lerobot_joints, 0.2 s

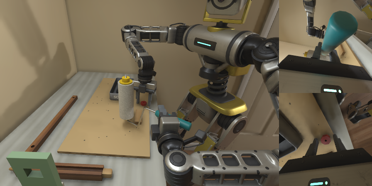R joints 89 35 -109 123 -102 74 -138, 325 -103 28, 0 0 -100, -74 67 0, 50. L joints 43 52 -58 87 155 -82 -9, 376 134 141, -34 -94 1, -1 0 -100, 25. Torso joints 398. Base. Camera 622 490 448, -37 -80 -48, -92 40 4
{"right_j1.pos": 88.6, "right_j2.pos": 35.5, "right_j3.pos": -109.1, "right_j4.pos": 123.3, "right_j5.pos": -102.5, "right_j6.pos": 74.0, "right_j7.pos": -137.8, "right_grip.pos": 45, "left_j1.pos": 42.8, "left_j2.pos": 52.5, "left_j3.pos": -58.2, "left_j4.pos": 86.6, "left_j5.pos": 155.3, "left_j6.pos": -81.8, "left_j7.pos": -9.1, "left_grip.pos": 23, "t1.pos": 398.3, "forward.pos": 0.0, "left.pos": 0.0, "turn_left.pos": 0.0}

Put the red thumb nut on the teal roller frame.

{"right_j1.pos": 88.5, "right_j2.pos": 35.5, "right_j3.pos": -109.1, "right_j4.pos": 123.3, "right_j5.pos": -102.5, "right_j6.pos": 74.0, "right_j7.pos": -137.8, "right_grip.pos": 0, "left_j1.pos": 42.7, "left_j2.pos": 52.4, "left_j3.pos": -58.1, "left_j4.pos": 86.6, "left_j5.pos": 155.5, "left_j6.pos": -81.9, "left_j7.pos": -9.4, "left_grip.pos": 0, "t1.pos": 398.3, "forward.pos": -0.2, "left.pos": 0.0, "turn_left.pos": 0.0}
